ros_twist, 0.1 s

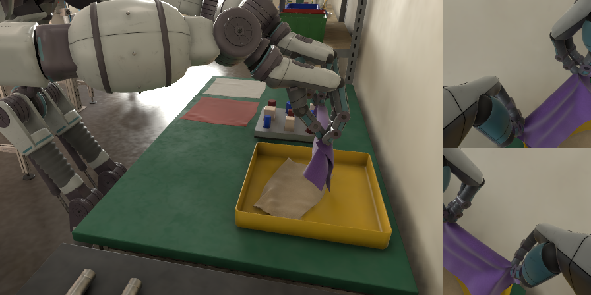R 893 -397 1014, 31 1 -95, 94 14 30, 0, tips 24 54 152, 30 71 153, 5 61 155. L 890 -203 1016, 30 0 -96, -95 14 -29, 0, tips 21 -47 152, 29 -58 153, 6 -59 153. Base. Camera 840 -1034 1303, -20 86 -47, 97 23 0

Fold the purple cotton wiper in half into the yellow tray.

right_twist: {linear: {x: 0.128, y: -0.001, z: -0.044}, angular: {x: -0.01, y: -0.19, z: 0.00}}
right_gripper: {position: 0.000}
right_thumb: {thumb_x: 0.000, thumb_y: 0.000, thumb_z: 0.000}
right_index: {index_x: 0.000, index_y: 0.000, index_z: 0.000}
right_middle: {middle_x: 0.000, middle_y: 0.000, middle_z: 0.000}
left_twist: {linear: {x: 0.134, y: 0.000, z: -0.046}, angular: {x: 0.01, y: -0.22, z: 0.00}}
left_gripper: {position: 0.000}
left_thumb: {thumb_x: 0.000, thumb_y: 0.000, thumb_z: 0.000}
left_index: {index_x: 0.000, index_y: 0.000, index_z: 0.000}
left_middle: {middle_x: 0.000, middle_y: 0.000, middle_z: 0.000}
cmd_vel: {linear: {x: 0.000, y: 0.000}, angular: {z: 0.00}}
